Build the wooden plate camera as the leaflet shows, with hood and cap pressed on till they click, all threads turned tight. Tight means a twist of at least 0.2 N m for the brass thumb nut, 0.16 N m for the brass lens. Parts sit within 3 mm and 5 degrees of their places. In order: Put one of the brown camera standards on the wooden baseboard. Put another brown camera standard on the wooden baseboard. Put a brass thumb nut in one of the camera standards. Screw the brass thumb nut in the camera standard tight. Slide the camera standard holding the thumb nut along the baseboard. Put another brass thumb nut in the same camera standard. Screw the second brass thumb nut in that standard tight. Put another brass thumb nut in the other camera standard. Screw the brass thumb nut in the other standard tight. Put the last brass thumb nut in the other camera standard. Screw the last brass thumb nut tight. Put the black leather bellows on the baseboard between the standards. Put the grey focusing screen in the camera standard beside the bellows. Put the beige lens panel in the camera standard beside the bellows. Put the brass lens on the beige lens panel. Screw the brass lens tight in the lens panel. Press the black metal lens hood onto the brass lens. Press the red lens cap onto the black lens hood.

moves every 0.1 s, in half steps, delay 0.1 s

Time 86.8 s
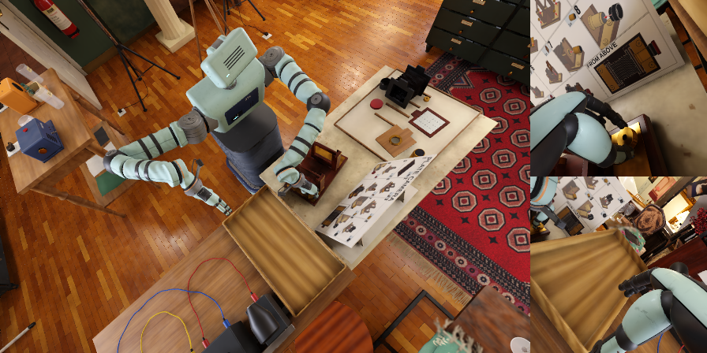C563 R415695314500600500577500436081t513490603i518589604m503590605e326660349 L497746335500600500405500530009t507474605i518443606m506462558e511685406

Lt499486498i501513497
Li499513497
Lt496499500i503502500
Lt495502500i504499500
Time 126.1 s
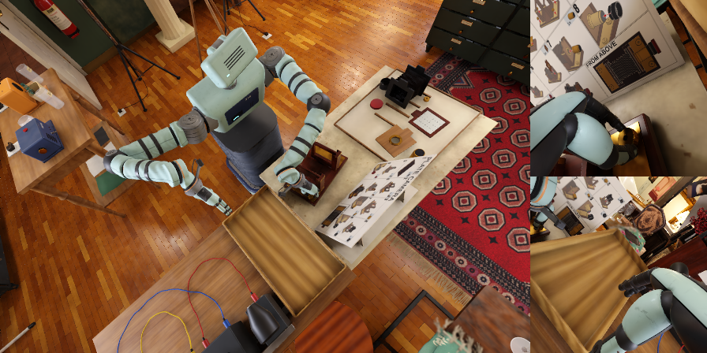C563 R415695314500600500577500436081t513490603i518589604m503590605e326660349 L497747335500600500405500530010t513476604i513443606m506464559e511685406

Li501511497m500500497
hold
hold
Lm500499498
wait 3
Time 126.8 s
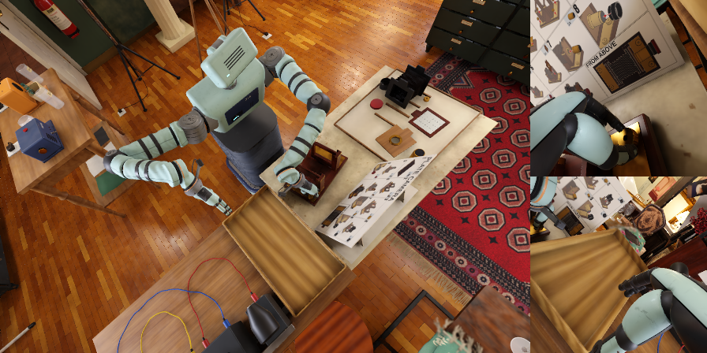C563 R415695314500600500577500436081t513490603i518589604m503590605e326660349 L497747335500600500405500530010t513476604i513443606m506463553e511685406

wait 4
Lt501495499i501505499m500500501
Lt500504500i500496500m500500502
Lt500505500i500495500
Li499497500m500500502
Lt501502500m500500502
Lm500500502
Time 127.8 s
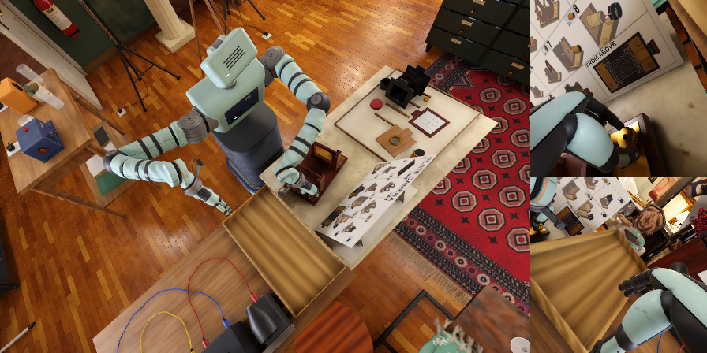C563 R415695314500600500577500436081t513490603i518589604m503590605e326660349 L497747335500600500405500531016t513480604i513439606m506463555e511685406

Lt502499500i500501500
Lt501496500i500504500m500500501
Lt501491499i501510499m500500501
Lt500488498i501513498
Lt498490498i502512498m500500501
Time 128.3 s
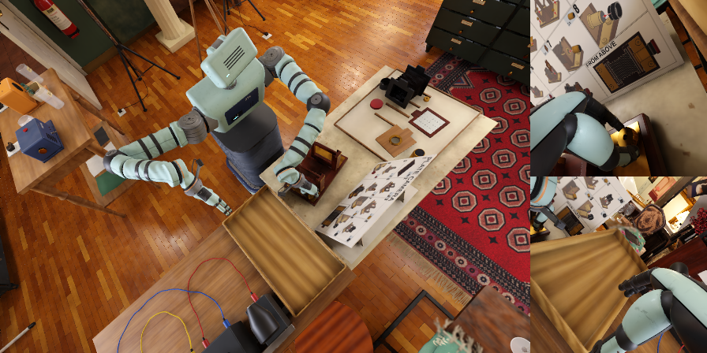C563 R415695314500600500577500436081t513490603i518589604m503590605e326660349 L497747335500600500405500530012t514477604i512441606m506463557e511685406

Lt497491498
Li503511497m500500501
Lt496490498i504512497
Lt496489498i505512497
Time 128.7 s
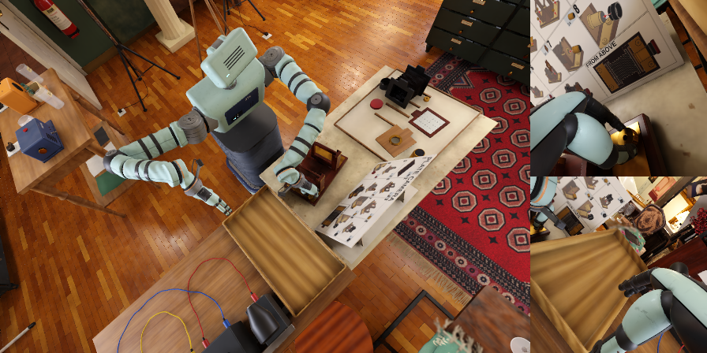C563 R415695314500600500577500436081t513490603i518589604m503590605e326660349 L497747335500600500405500530010t513475604i513443606m506463558e511685406

Lt495488498i504513497
Lt496487498i503513497
Lt498487498i502514497
hold
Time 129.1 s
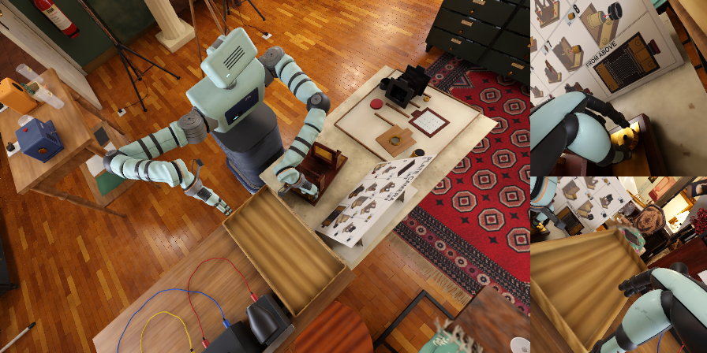C563 R415695314500600500577500436081t513490603i518589604m503590605e326660349 L497747335500600500405500530007t505473605i520444606m506463559e511685406

Lt502491499i499510498
Lt499497500i500505499
Lt495501499i503500499
Lt495502499i503499499
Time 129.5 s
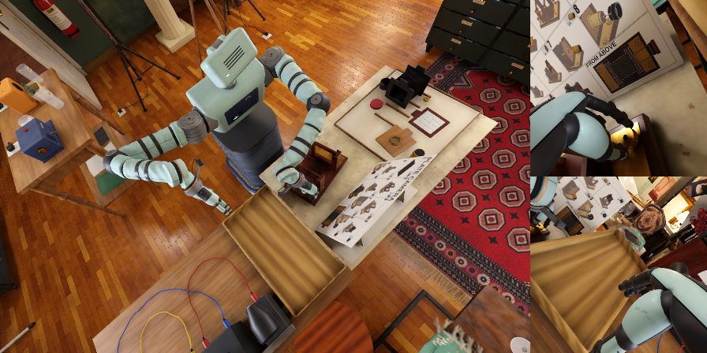C563 R415695314500600500577500436081t513490603i518589604m503590605e326660349 L497747335500600500405500530003t501471605i525447606m506463559e511685406

Lt500505500i500496500
Lt507508500i493493500
Lt513508500i488493500
Lt513506500i488495500
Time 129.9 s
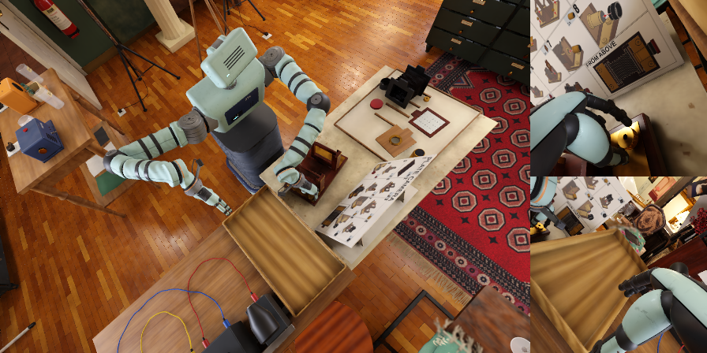C563 R415695314500600500577500436081t513490603i518589604m503590605e326660349 L497747335500600500405500530011t502476604i523442606m506463559e511685406

Lt499500500i500501500m500500501
Lt503502500i497501499m500501503
Lt503502500i497501499m499501504
Lt505495500i495502499
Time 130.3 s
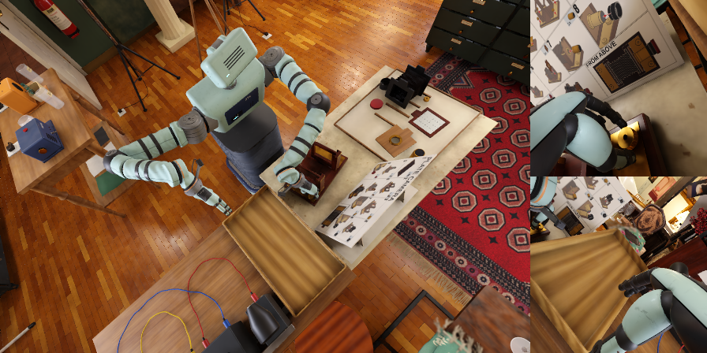C563 R415695314500600500577500436081t513490603i518589604m503590605e326660349 L497747335500600500405500530015t509480604i516440606m506463561e511685406

Lt502495500i498504500m500500501
Lt501495500
Lt500496500i500499500
Lt500498499i500503499
Lt501495498i501507498m500500498
Lt501493498i501510498m500500497
